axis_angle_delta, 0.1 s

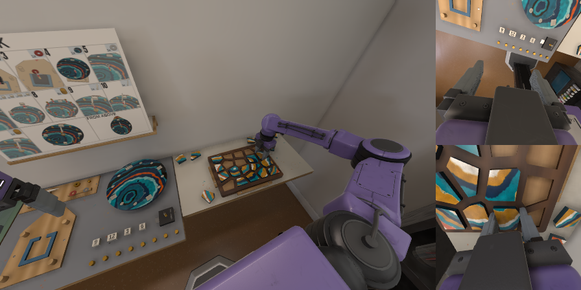R 475 -457 34, 0 0 -100, 100 9 0, 44. L 373 276 312, 0 0 -100, 0 -100 0, 94. Base. Camera 122 -34 630, 62 -30 -72, -43 -90 0

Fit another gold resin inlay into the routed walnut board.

right position: 0.0 0.0 -0.1; gripper: 5.9
left position: 0.0 0.0 0.0
base: 0.0 0.0 0.0
